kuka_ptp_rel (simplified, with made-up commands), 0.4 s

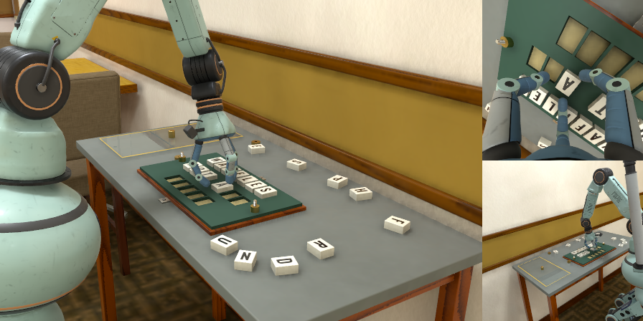R joints 4 24 127 -40 29 -42, 340 -105 45, -7 -32 -94, 24 91 -33, 56, tips 0 -32 146, 33 19 146, -33 19 147. Torso joints 240. Base. Camera -435 -941 498, 66 67 -34, 71 -71 0

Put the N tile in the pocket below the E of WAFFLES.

PTP_REL {A1 0.03, A2 -0.08, A3 -0.05, A4 0.26, A5 0.14, A6 -0.06}
GRIP(54.9)
SET_thumb({thumb_x 0.0, thumb_y -3.0, thumb_z 0.6})
SET_index({index_x -0.5, index_y -1.5, index_z -0.1})
SET_middle({middle_x -0.5, middle_y -0.7, middle_z -0.2})
